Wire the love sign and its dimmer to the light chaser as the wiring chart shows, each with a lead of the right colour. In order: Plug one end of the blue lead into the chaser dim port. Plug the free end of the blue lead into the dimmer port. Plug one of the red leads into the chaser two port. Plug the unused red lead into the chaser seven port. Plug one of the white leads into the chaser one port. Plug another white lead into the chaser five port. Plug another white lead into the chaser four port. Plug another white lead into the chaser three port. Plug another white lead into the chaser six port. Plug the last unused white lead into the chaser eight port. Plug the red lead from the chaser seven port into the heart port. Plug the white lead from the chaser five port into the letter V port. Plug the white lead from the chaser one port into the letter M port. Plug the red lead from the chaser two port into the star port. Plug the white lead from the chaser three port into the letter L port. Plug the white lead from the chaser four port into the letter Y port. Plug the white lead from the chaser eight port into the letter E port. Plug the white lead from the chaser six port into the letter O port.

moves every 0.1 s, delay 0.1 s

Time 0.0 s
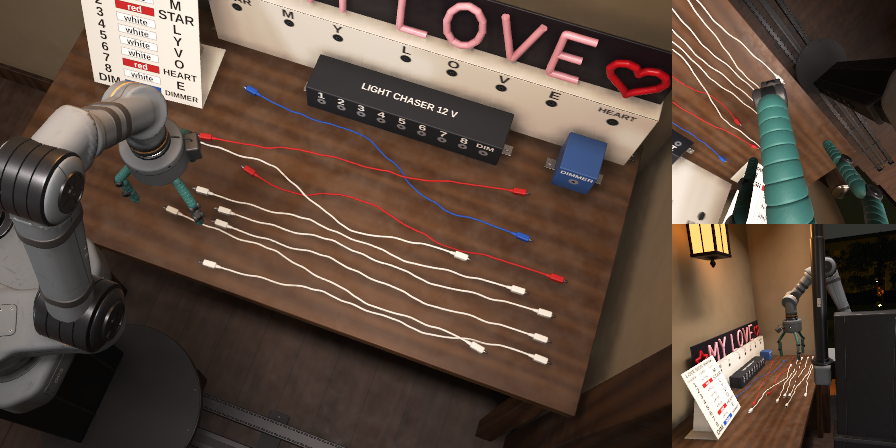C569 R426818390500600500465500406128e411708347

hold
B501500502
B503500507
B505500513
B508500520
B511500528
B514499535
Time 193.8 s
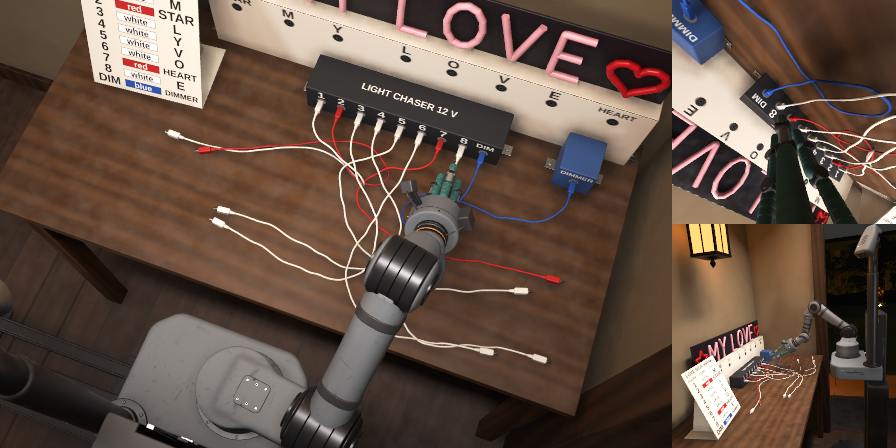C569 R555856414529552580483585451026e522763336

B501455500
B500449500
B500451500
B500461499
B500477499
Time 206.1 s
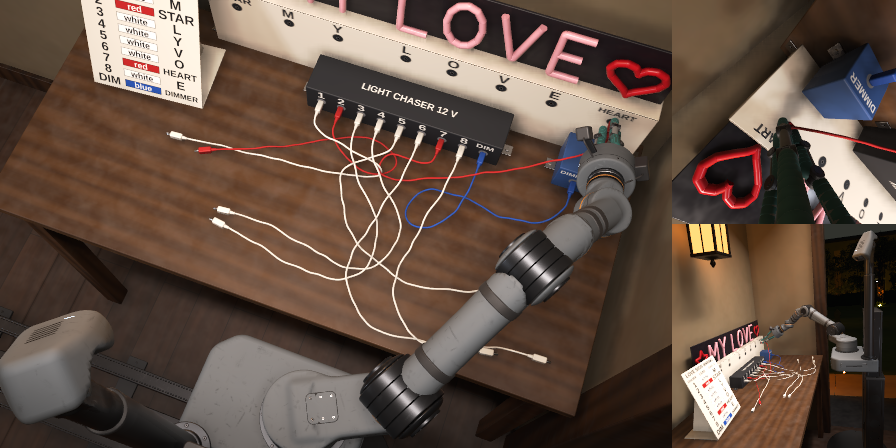C569 R633841433531551580481586452016e571773341

hold
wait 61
R499498497500500500510
hold
hold
hold
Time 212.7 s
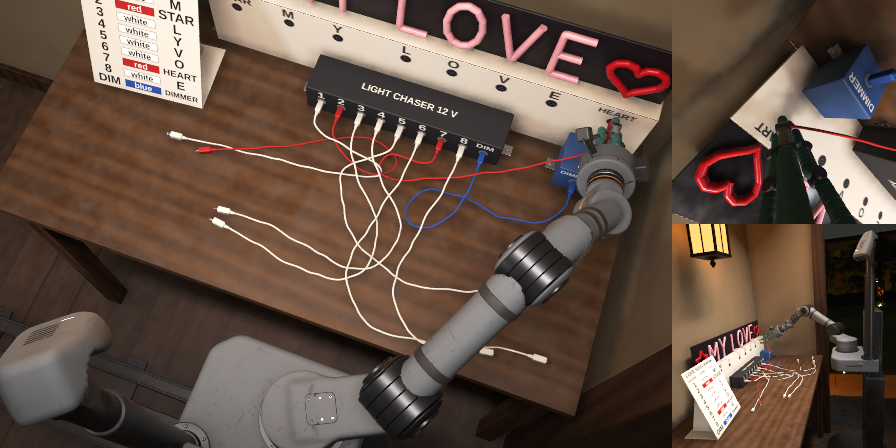C569 R633841432532551580481586453025e571773340

hold
hold
R499495497
R498490493
R494486484500503500500
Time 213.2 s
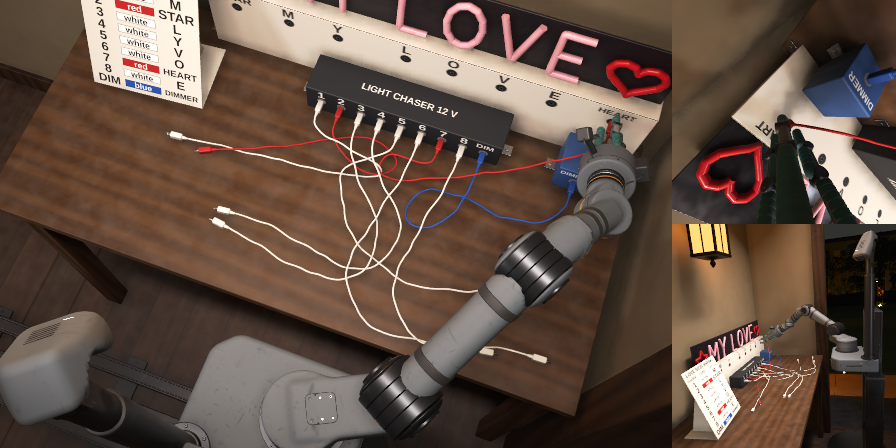C569 R632839431532551580481586452026e571772340

R491484475500507500500
R489487466500511500500
R488493463500513500500e476489466
R488498466500513500500
R487501472500510501500
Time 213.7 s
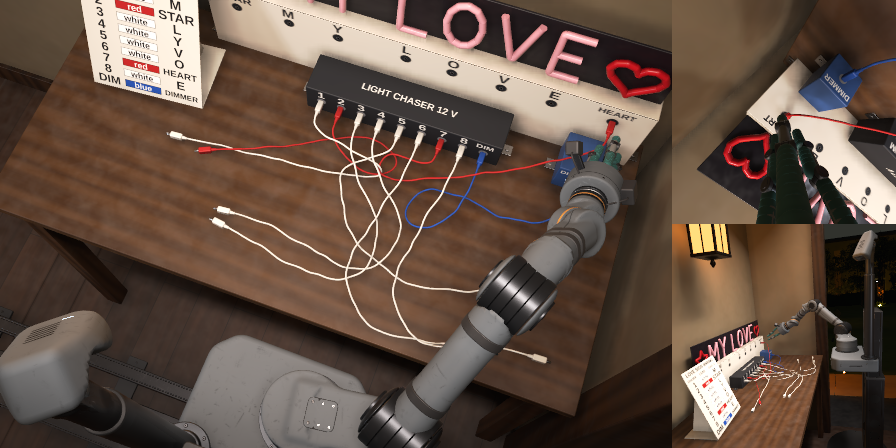C569 R627833416546550573474586457026e561763328

R485504479500508501500
R485504483500508501500e482496490
R482505480500509501500e484483499
R478508476500512500500e482478505
R474513473499515500500
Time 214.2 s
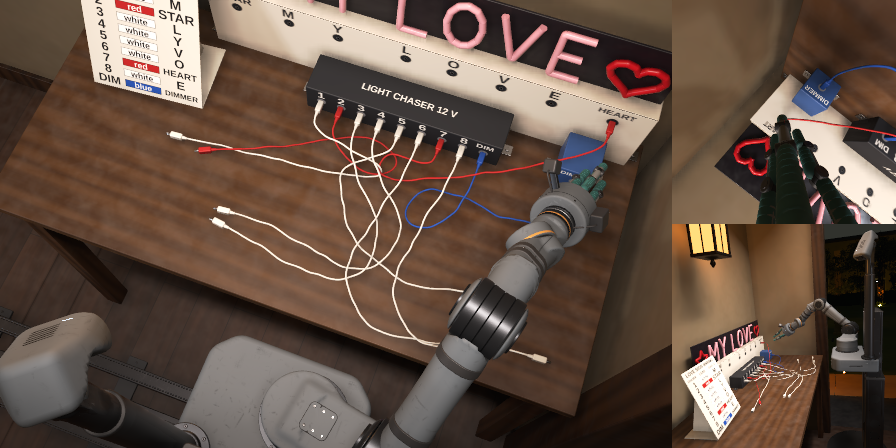C569 R618835403558550564466586463026e550761319

R470515471499517500500
R466519471500518500500
R464521472500519500500
R463521473499519500500
R463520473499519500500
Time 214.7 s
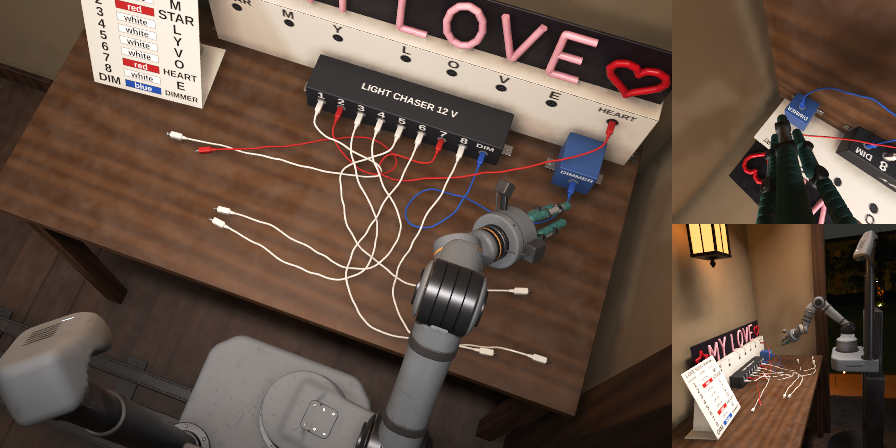C569 R600844387575550543456586476026e537757325

R463519473499519500500
R463520473500520500500
R463521473500519499500
R463521473500519499500
R465523473500519500500e470520521
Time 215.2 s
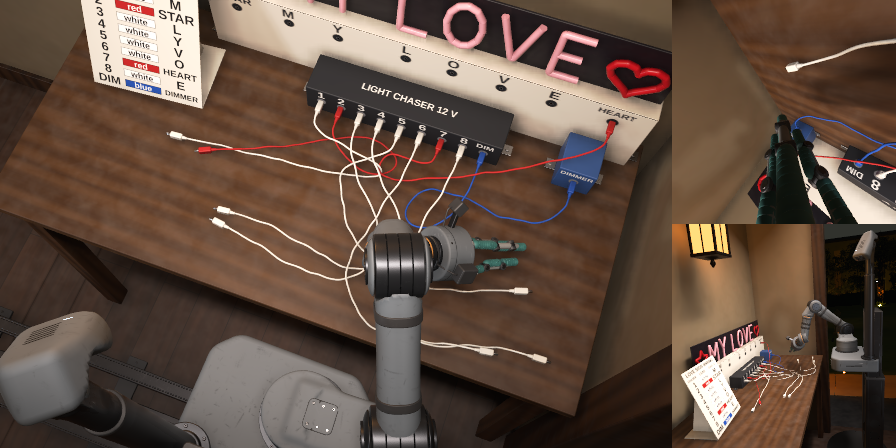C569 R580854372585550516451587491026e520762338

R476527477500517500500
R489529482499514500500
R501525491500508500500
R508518497500503500500
R508510498
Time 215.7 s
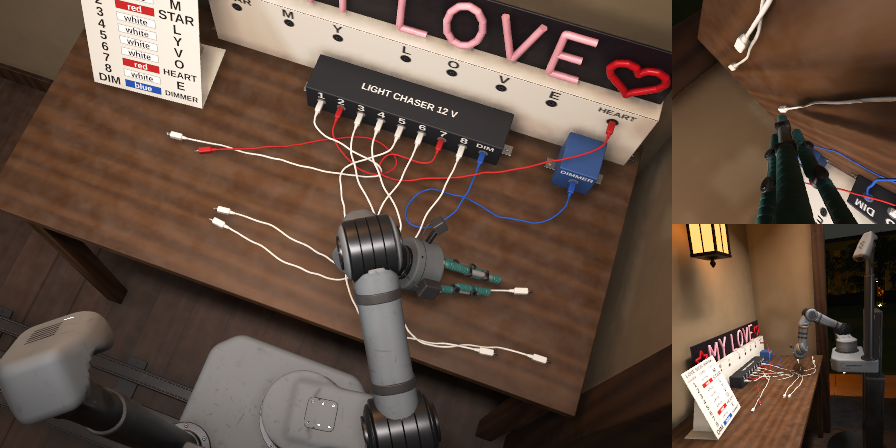C569 R573868363587549495451587503026e511774349

R504505500
hold
hold
hold
R510501500
R520503500
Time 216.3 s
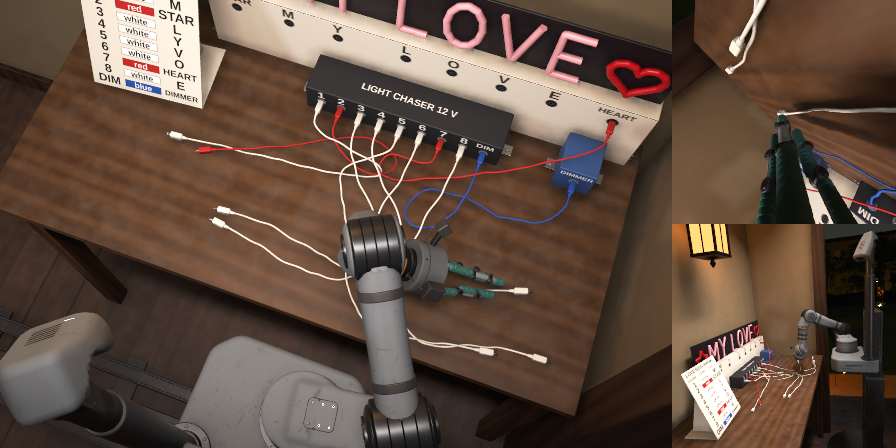C569 R574870363587550495451587503026e512777351

R526505499
R527507499
R521509500
R514511500
R507509500
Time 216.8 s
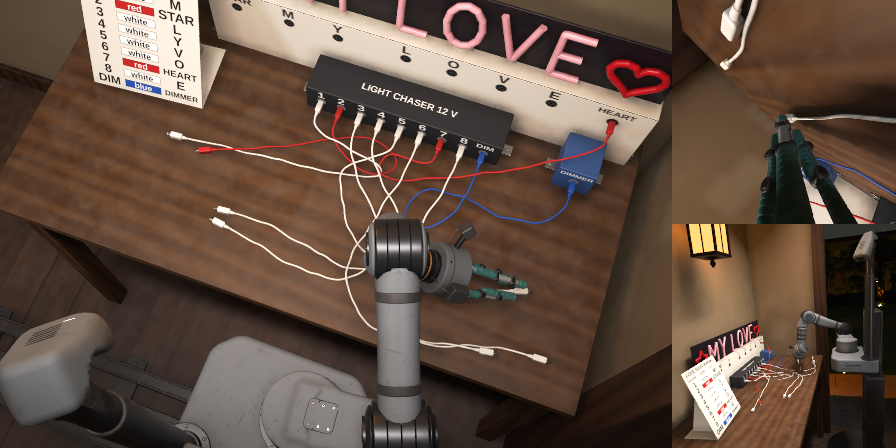C569 R586873362587550495450587503026e522780351

R502506500
R500504500
hold
hold
R500502500500500501483
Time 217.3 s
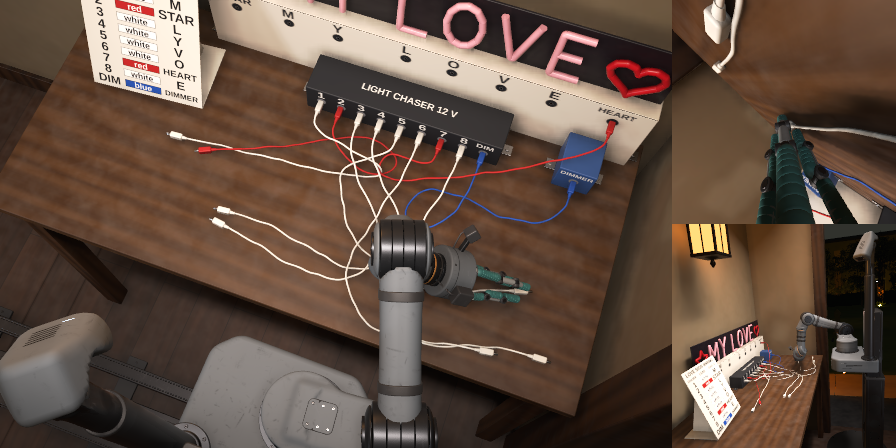C569 R588876362587549495451587503026e523782352

R499503500
hold
hold
hold
R500500501
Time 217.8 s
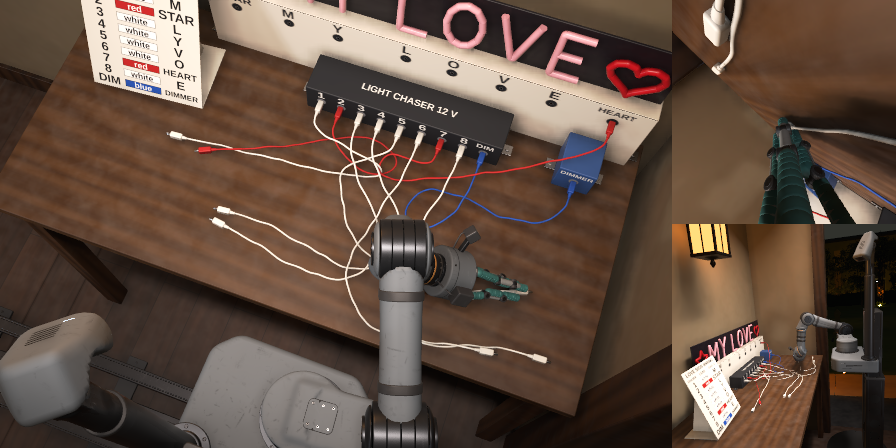C569 R588876362586550495450587503016e523783352

R500495502
R499489504501498500500
R498480507500495500500
R498472512500491500500e498478481
R497469521500487500500e498475477
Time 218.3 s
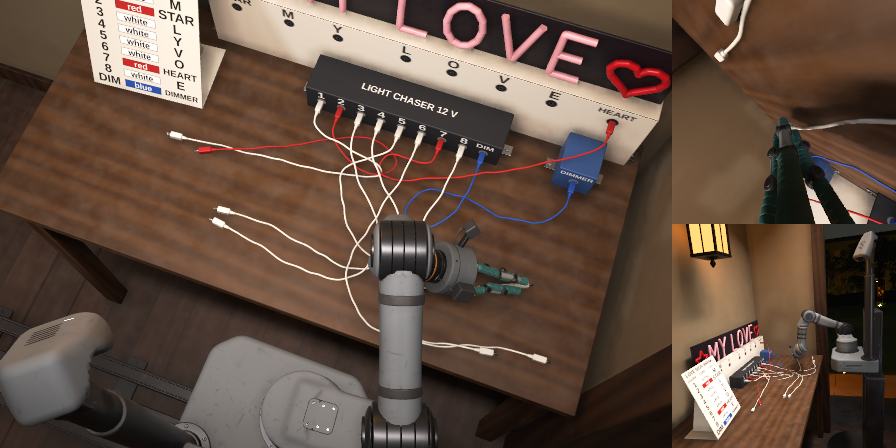C569 R587870365586550500450586500016e523778349

R495469528500483499500e499474481
R494473534500482499500
R494477538500483500500
R493479540500483500500
R493482539500482500500
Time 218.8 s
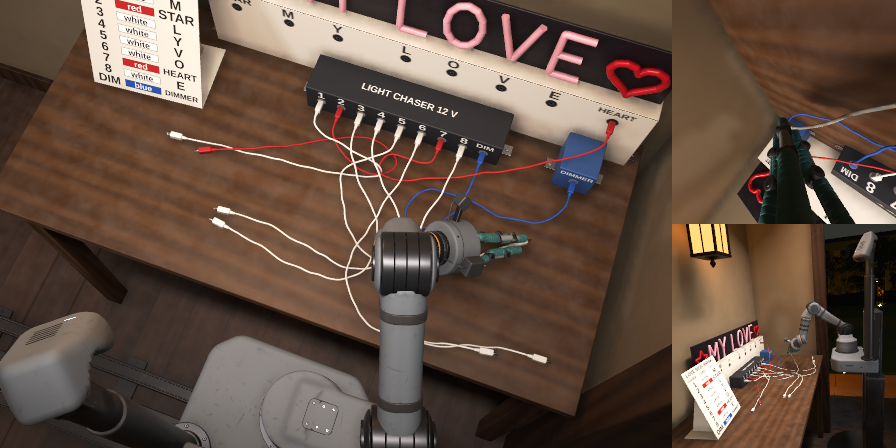C569 R585855382582551526452586485016e523765340

R492483541501481500500
R492483541501482500500
R492483541500482500500
R492483540500482500500
R492483540501482500500
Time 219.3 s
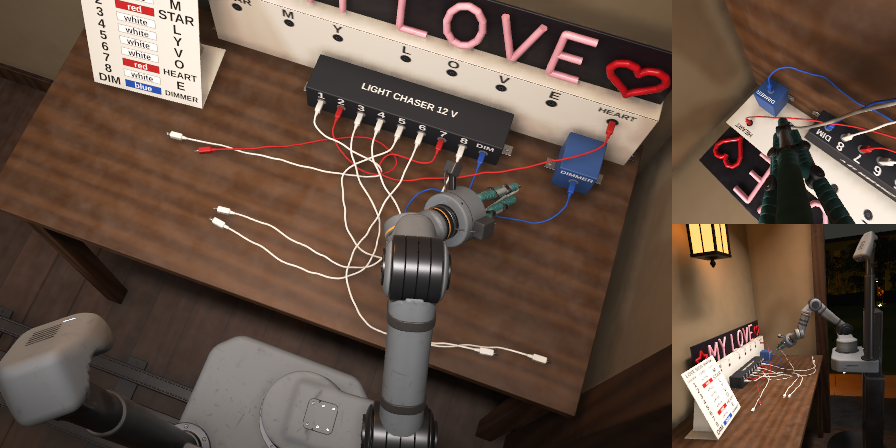C569 R581846404570551551460586469016e526759336

R492483540501482500500
R492483540500481500500
R491484540500481501500
R492486541501482501500
R494489541501482500500
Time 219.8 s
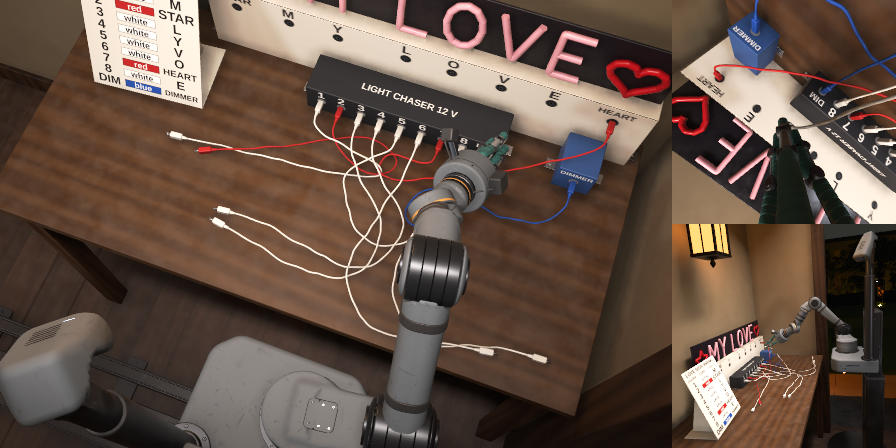C569 R577837426549551571472586458016e532757335

R497498539500484500500
R501506535500487500500
R504512526501492500500
R505513516
R503509509
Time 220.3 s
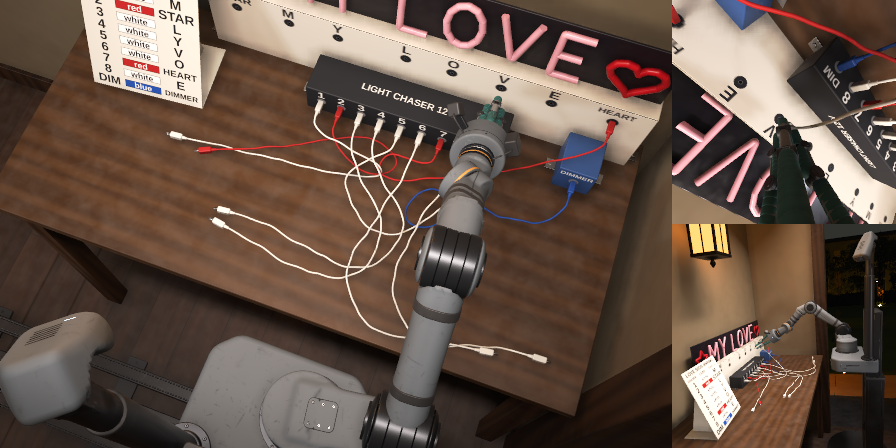C569 R577839444532550580482586453016e539764340

R501505505
R500503502
hold
hold
hold
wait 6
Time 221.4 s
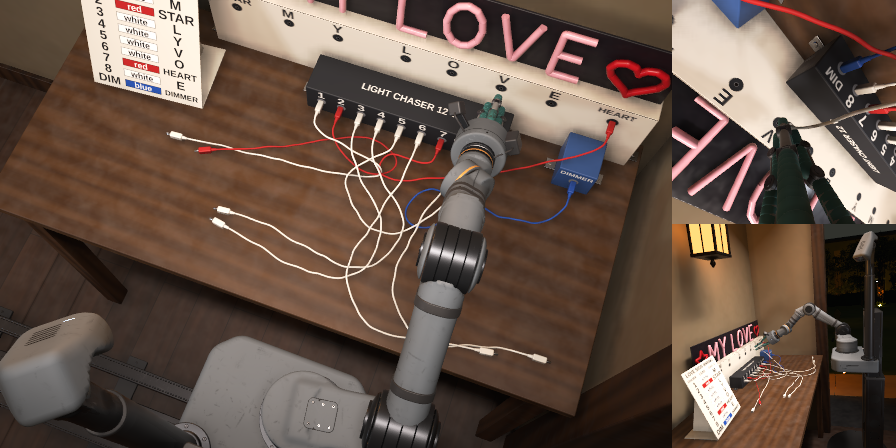C569 R577841446532550581482587453016e540767343

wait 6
R502501505499500500500
R504502510
R504502511
R502501508
R503499506
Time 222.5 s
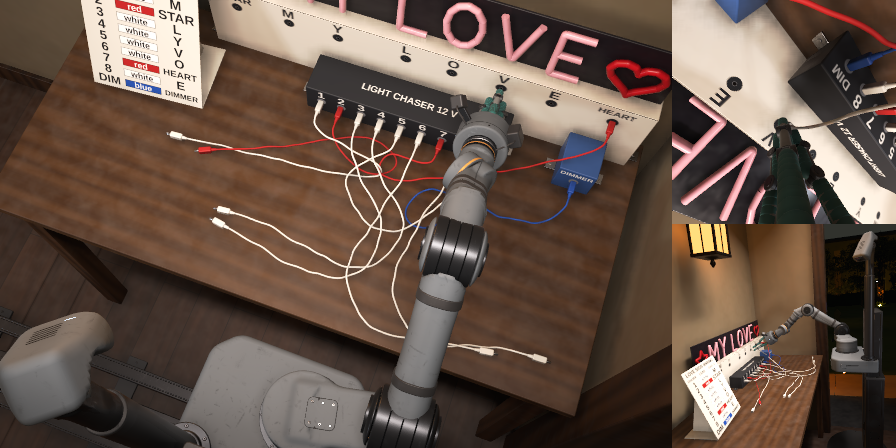C569 R579842450531551580482586452016e541768346

R503500508
R504501510
R505501511
R505501512501500500500
R505501511
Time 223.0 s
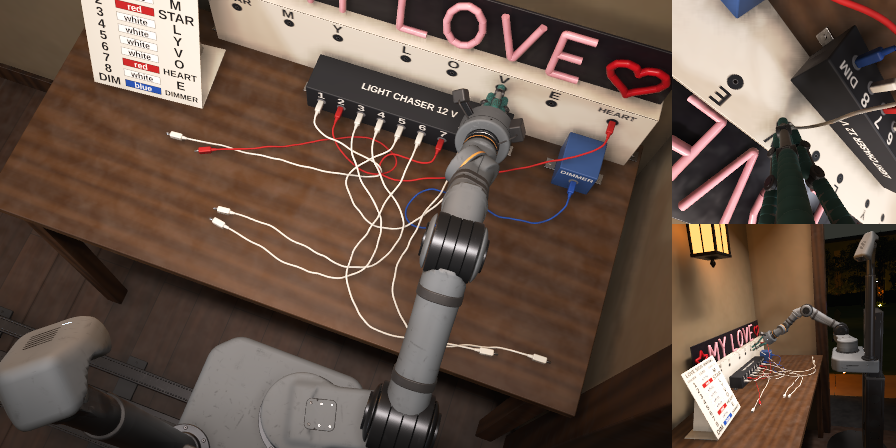C569 R580841453531552580481586452016e542770348

R504501508
R503501507
R501500503
R500500498
R499500497
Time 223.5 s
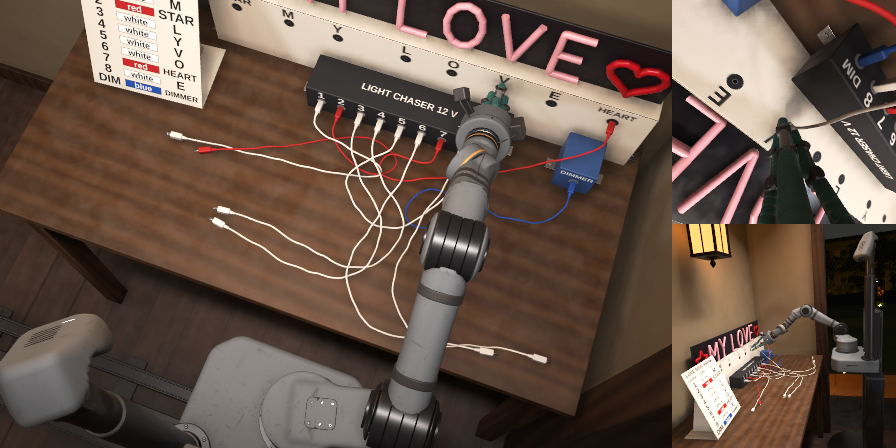C569 R580841453531551580481586452016e542770348

hold
hold
hold
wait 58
R500499498499500500510
hold
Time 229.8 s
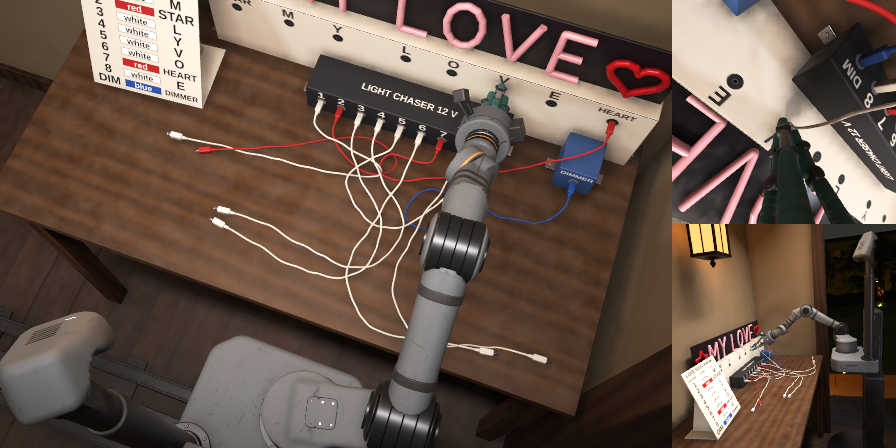C569 R580842453531550581482586453016e542770348

R500499499500500500500
hold
hold
hold
R499495497
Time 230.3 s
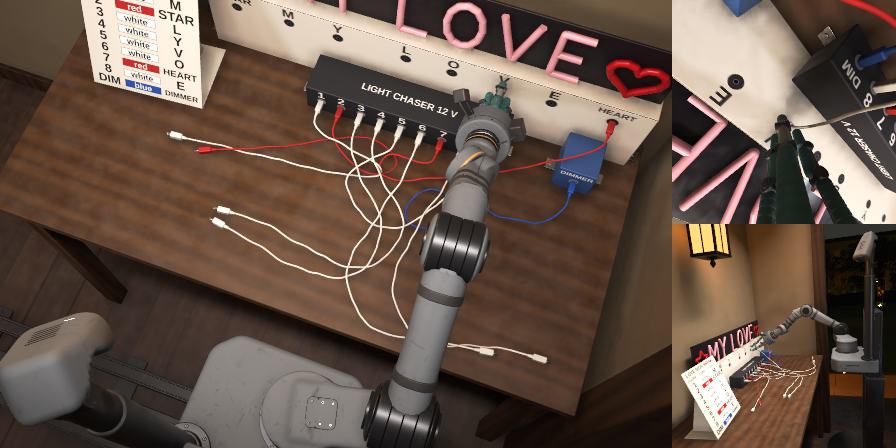C569 R580841452531551580482586453026e542770348

R496490494
R486486490500497500500
R473485489500494500500
R460492491500490500500
R448502496500485500500
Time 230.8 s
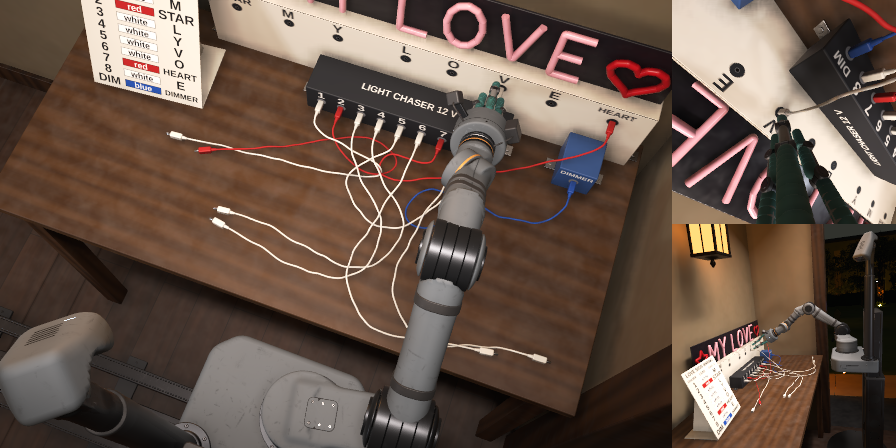C569 R574836449528550582484586452026e539765342

R443509498500482500500
R442511499499481501500
R441513500499480501500
R442513500500480500500
R442512499500481500500
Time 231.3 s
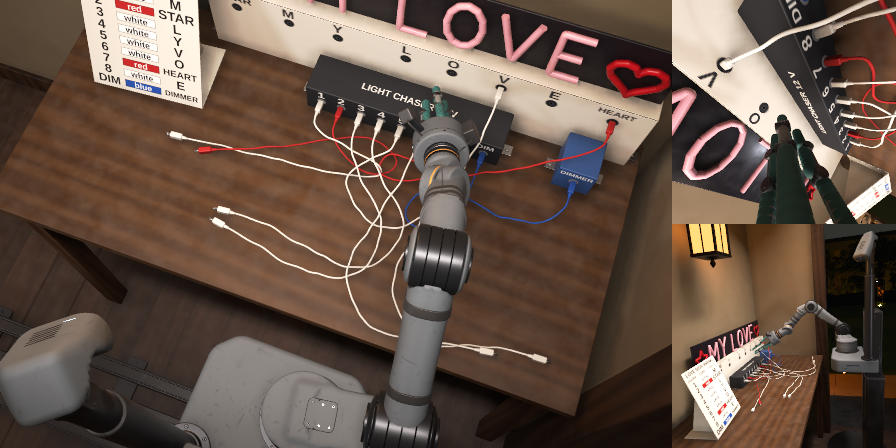C569 R544839448501550586499586450026e534763342

R442512498500481501500
R441512499500481501500
R442512499499481501500
R443512498499481500500e491509516
R443512498500481500500
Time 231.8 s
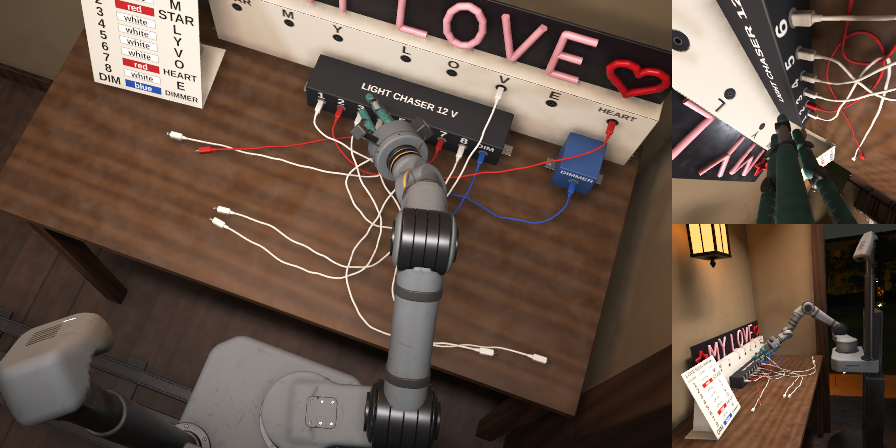C569 R513845448472550582516586452026e529764349

R443511497500481500500
R444511498500481500500
R444512498500481501500
R444511498500482501500
R444510497500482500500
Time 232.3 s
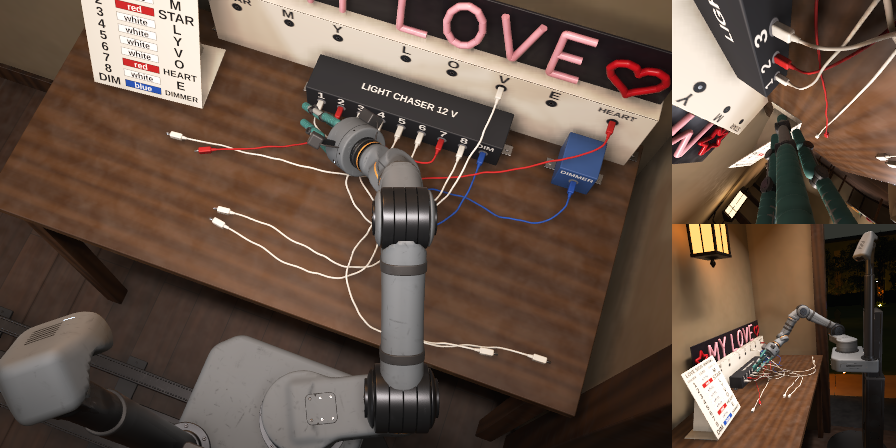C569 R482852447445550567532586461026e523769360

R444510497500481500500e481514524
R444511498500482500500e479519523
R446511497501482500500e477517526
R445512497501482500500e474518529
R446515499500483500500e473523528
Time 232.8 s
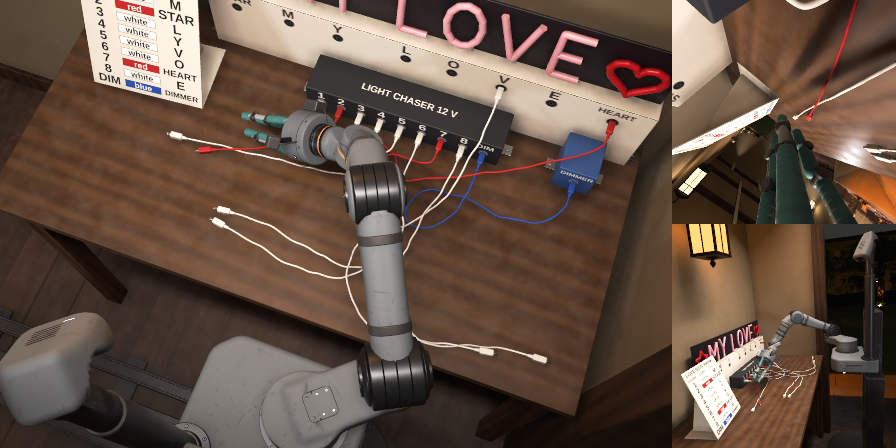C569 R452857446425550544543587474026e512777374

R451517500500485500500
R460519501500489500500
R472519502500494501500
R483515503
R492509503501501500500
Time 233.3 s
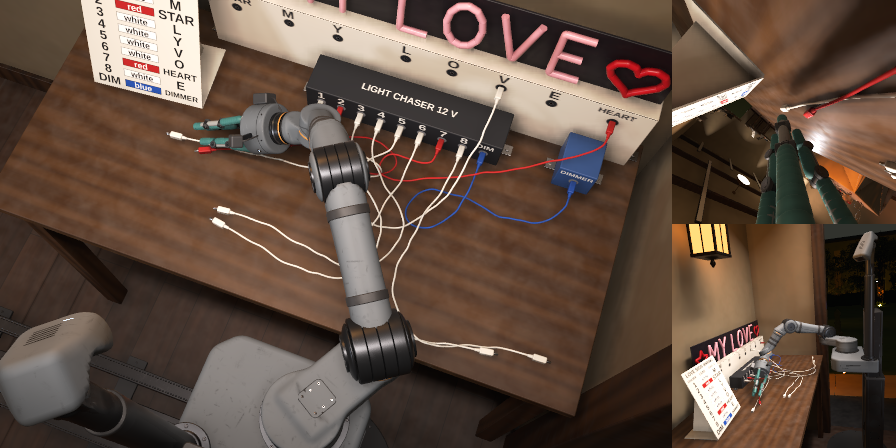C569 R428867447417550523548586485026e499790388

R496505501
hold
hold
hold
R500500501
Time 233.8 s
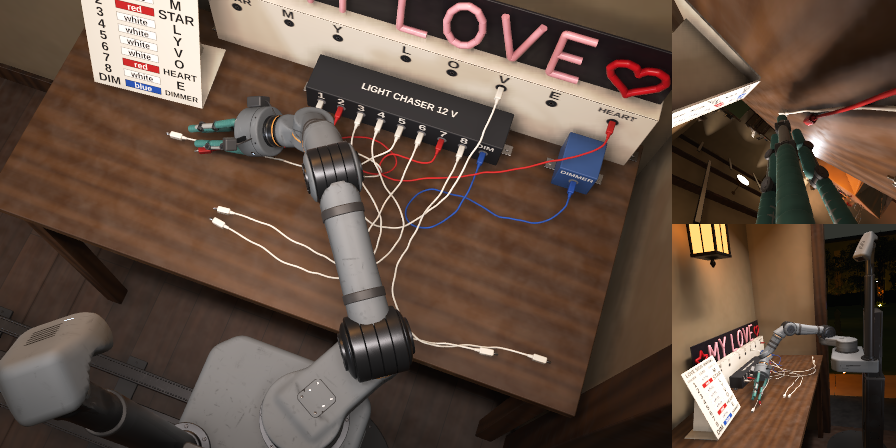C569 R425870448417550524548587486026e497792389

hold
hold
R492502502
R483503504
R476506506
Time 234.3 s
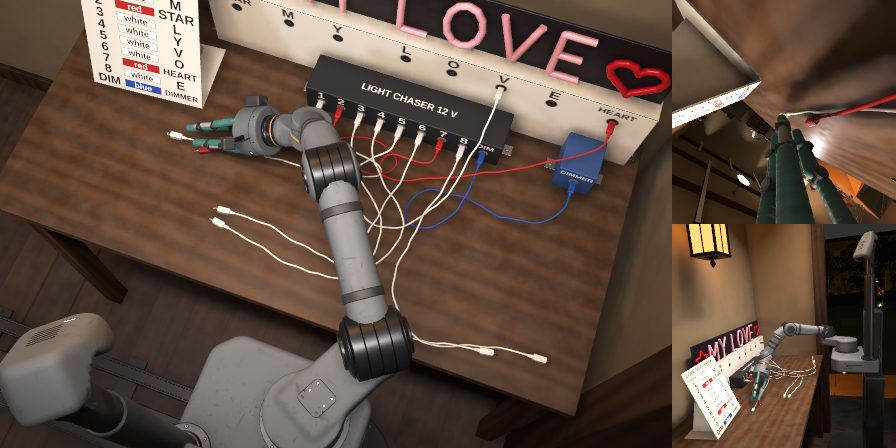C569 R423870449417550524548587486026e496793389

R476507507
R482510505
R489511503e493513500
R494509501
R498506501
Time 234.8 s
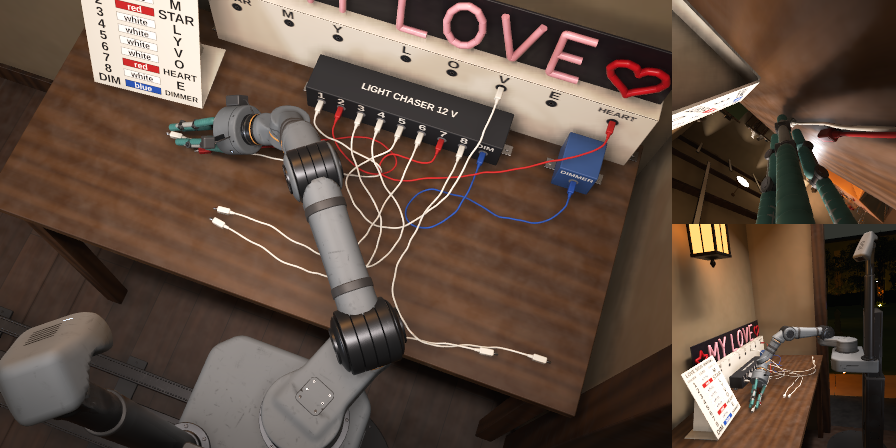C569 R414875451417550524548586486026e488798392

hold
R499502500
hold
hold
hold
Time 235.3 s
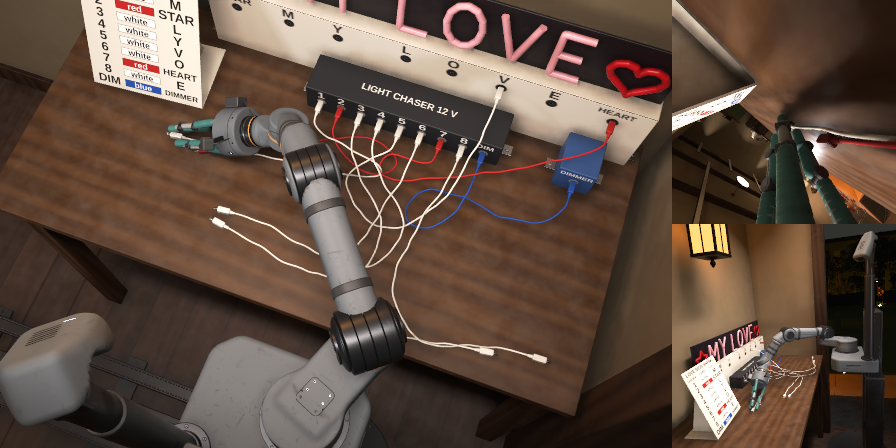C569 R413876451417550524548587486026e488800392

R501501499500500500483
R501502499
hold
hold
hold
R500499500
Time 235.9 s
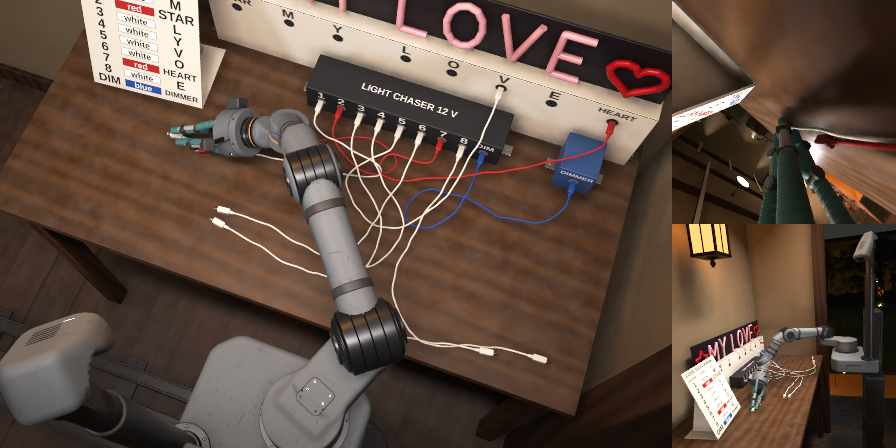C569 R413877451417550524548587486016e488800392

R501494500
R502488501500502500500
R503482502500506500500
R506478503500511500500
R510476505500515500500
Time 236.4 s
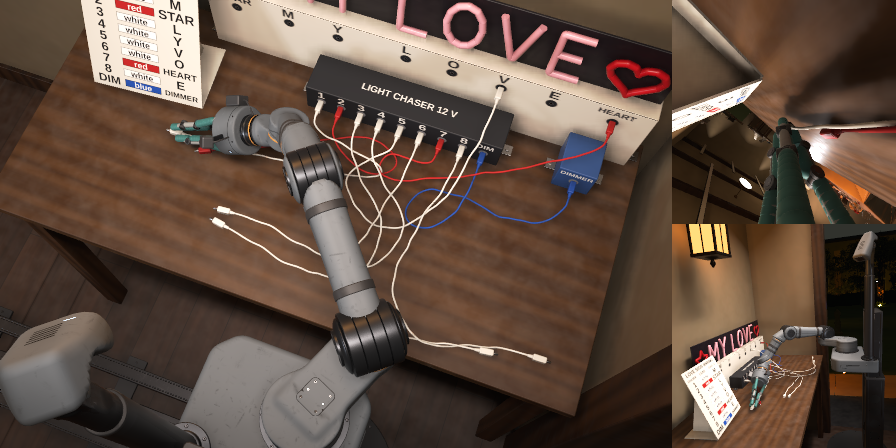C569 R414872452418550528547587484016e488796390

R513475506500517500500
R516476508500518500500
R518478509500519500500
R520481510500519500500
R521482510500519500500
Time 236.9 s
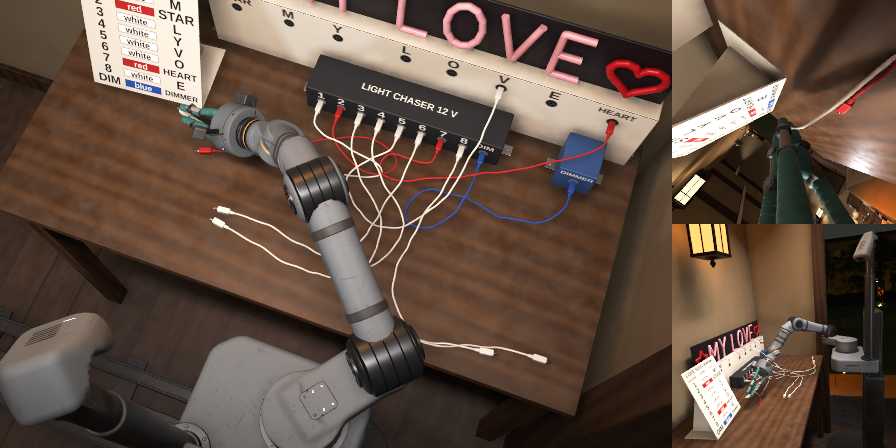C569 R422859455431550553540587470016e490783376

R523483510500518500500
R524484510500518500500e504508471
R523485510500518500500e503517469
R521486509501517500500
R519488508500516500500
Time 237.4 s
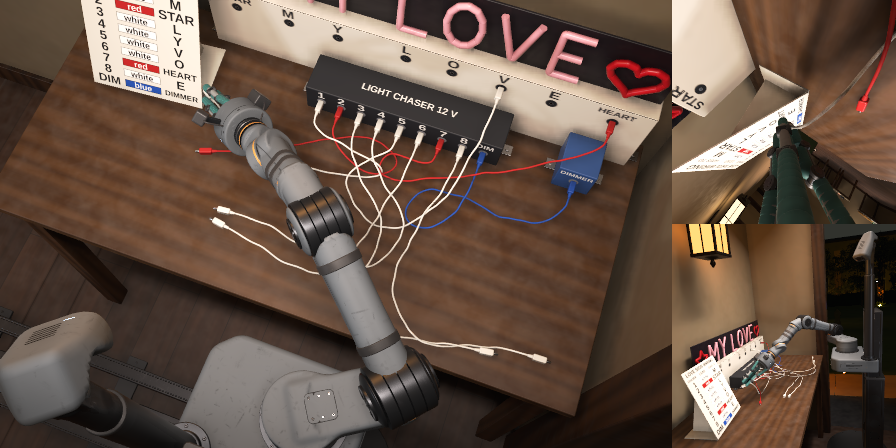C569 R435850461453550573527586457016e492784362

R519487507500515501500
R521487508501515500500
R524486510501517500500
R525485511501519500500
R526485512501520500500
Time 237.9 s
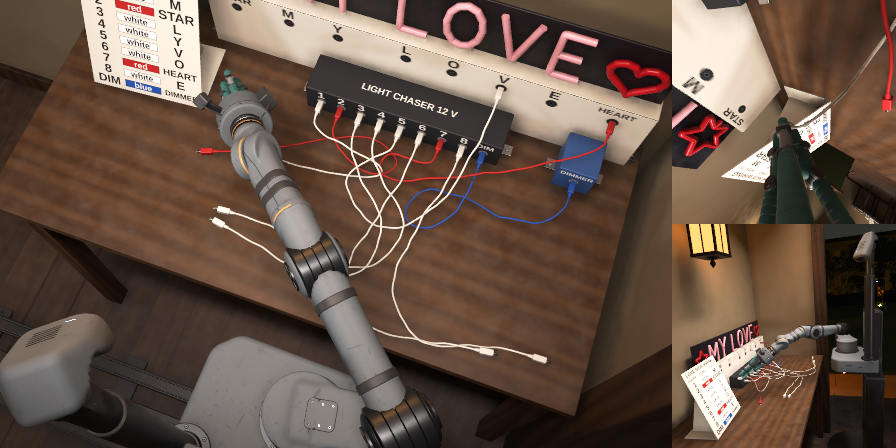C569 R445844465476551583513586451016e490802352

R526486514501520500500
R525489517501520500500e490497518
R524492519501520499500e488493523
R522496521500520499500e485499530
R519500523500519499500e483503534
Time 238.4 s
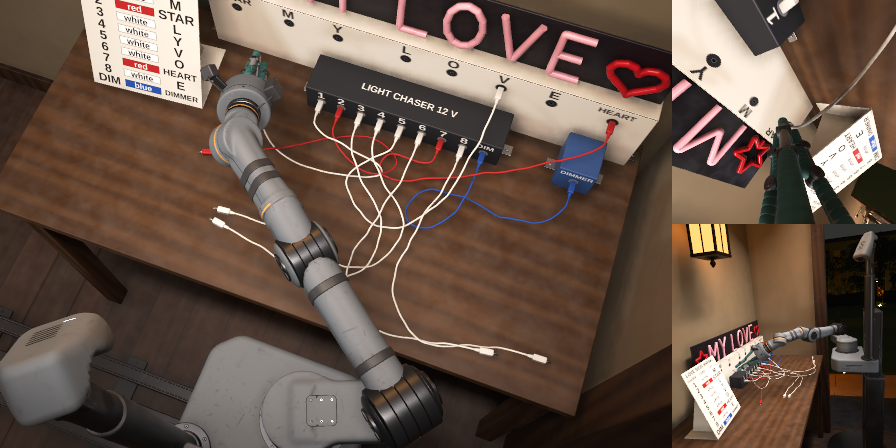C569 R459837472507550586495586450016e485804359

R515504524501517499500
R512507523501515500500
R509507521501509500500
R506506518
R504504512
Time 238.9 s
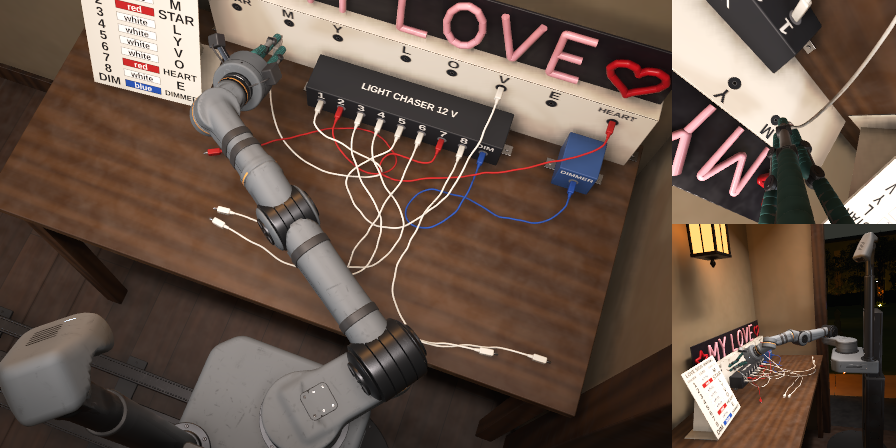C569 R467840484530551581482586453016e477806375

R501502506501500500500
R500501502
hold
hold
hold
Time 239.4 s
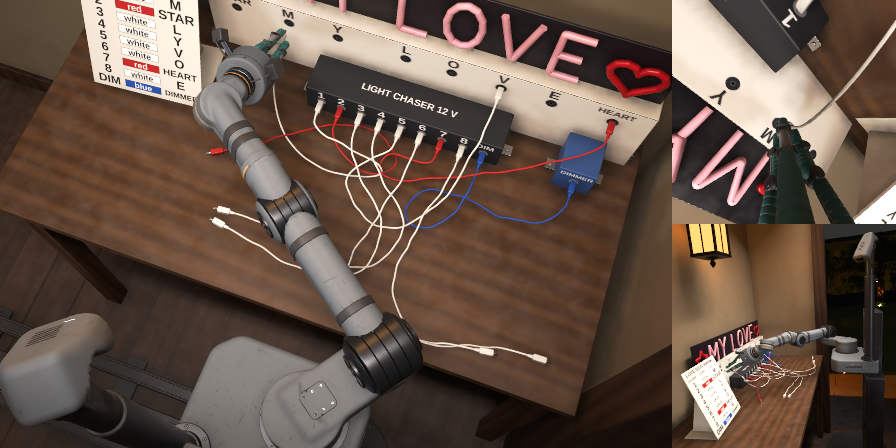C569 R469841487531550581482587454016e477808378

hold
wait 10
R502500506500501500500
R504501512499502500500
R503502512
R502501508
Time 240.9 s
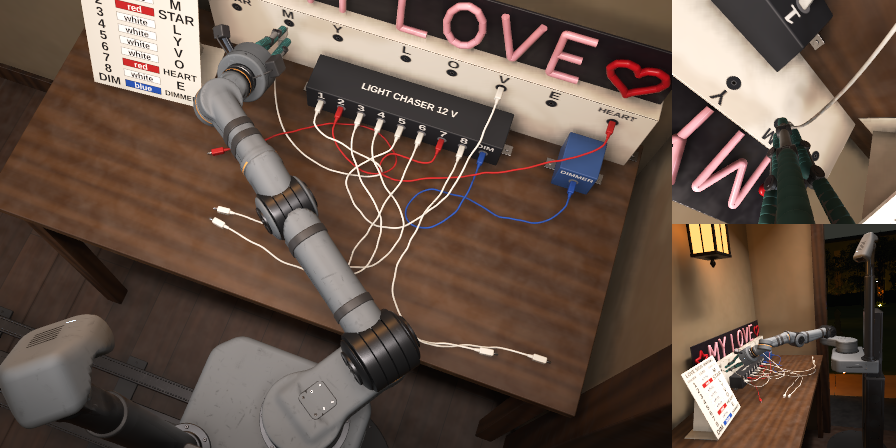C569 R470841489532550580481586453016e476807380

R503499506
R503499508
R504501511
R504501512
R505501512
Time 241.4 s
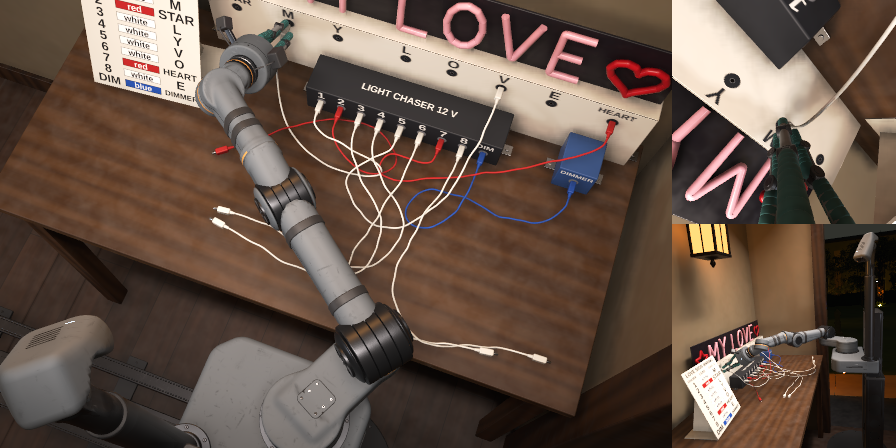C569 R470841493533551579480586453016e476807384

R506501512
hold
R504501508
R503501503
R501500498
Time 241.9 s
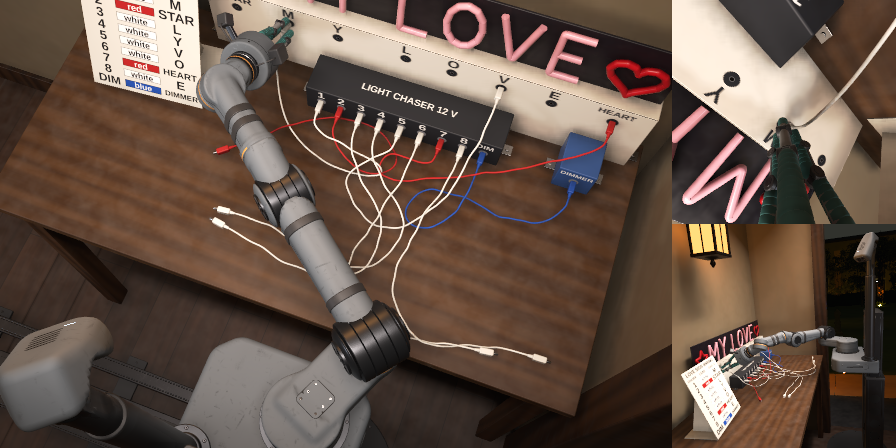C569 R471841494532552579480585452016e476807385

R500500497
hold
hold
hold
hold
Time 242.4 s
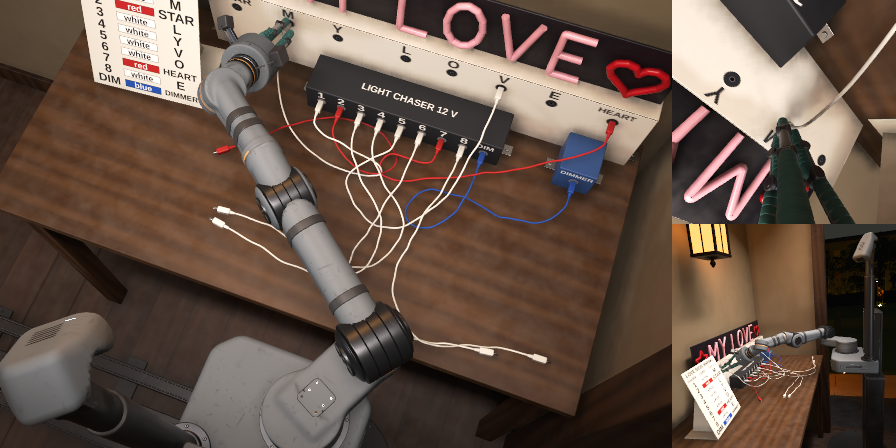C569 R471842494532550580481586453016e476808384

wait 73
R500500498500500500510
R500500499
hold
hold
hold
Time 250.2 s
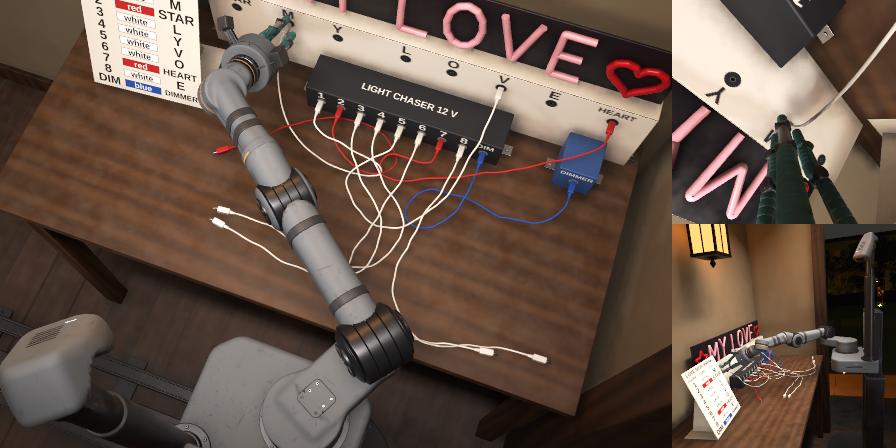C569 R471841494532550580481587454026e476808384

R500499499
R499495497
R498490494500499500500
R496486489500495500500
R494485485500490500500
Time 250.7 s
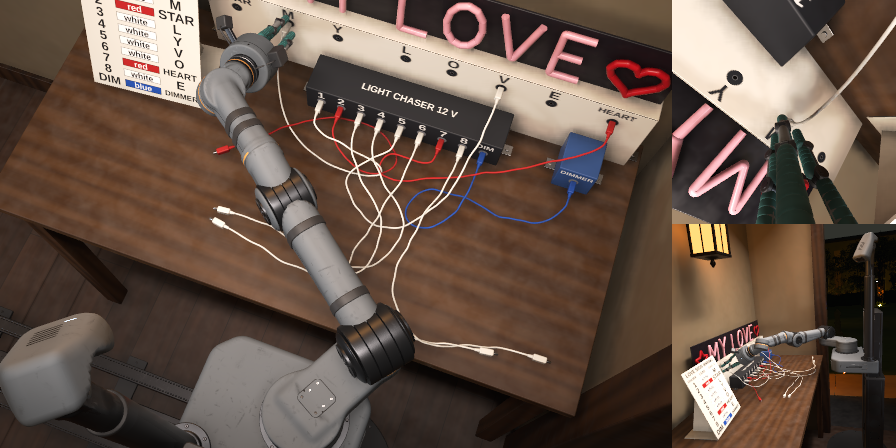C569 R470839493532550581481587453026e477806382

R493487482499485500500
R491489480499482500500
R490490479499481500500
R489491478499481500500
R489493478499481500500e521479472
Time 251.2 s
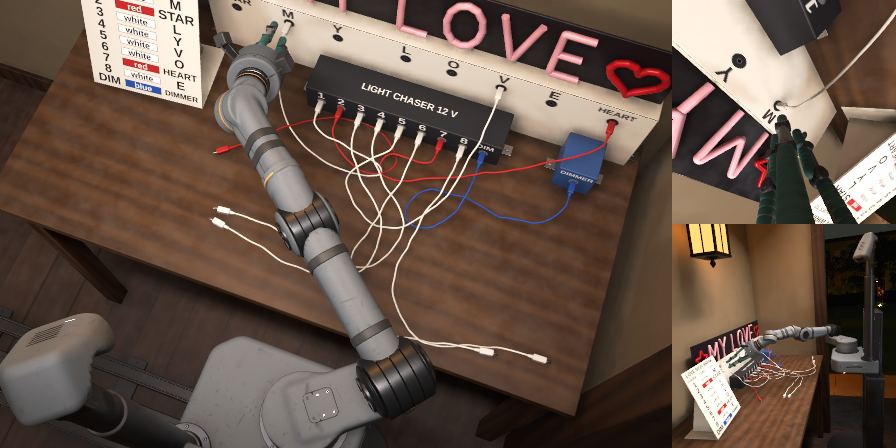C569 R466833483509551586495586450026e487801368

R489493477499481500500e520473473
R490493477500481500500
R491494477499481500500
R493495482499485500500
R497497488499489501500
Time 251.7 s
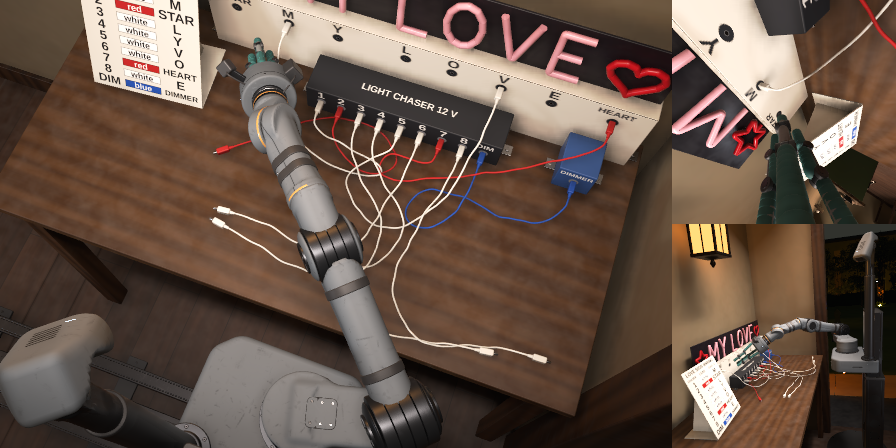C569 R460829470481551584513586451026e497787354

R497500489499491501500
R497499489499491500500e509478500
R499498489499492499500e508488497
R501497484499488499500e511509490
R501499477499483500500
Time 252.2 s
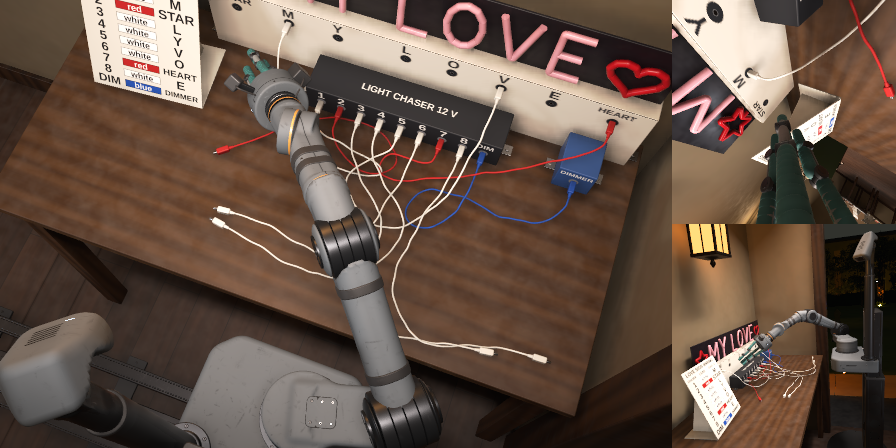C569 R459828464467551579521586453026e502775352

R499499474500481501500
R499504476500480501500
R498513480500480500500
R498519484500480500500
R497522488500481501500
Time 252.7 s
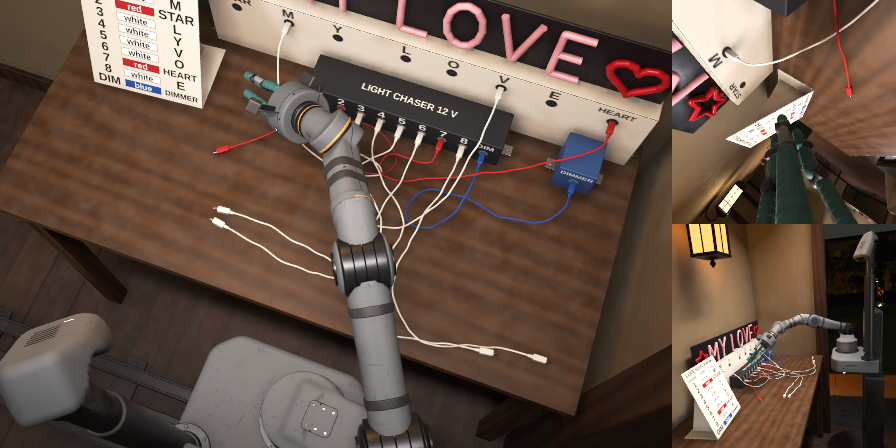C569 R459830452444552564536585462026e509785347

R496525492499481501500
R495526495499481500500
R495526497500481500500
R495525497500481500500
R495525497499482499500
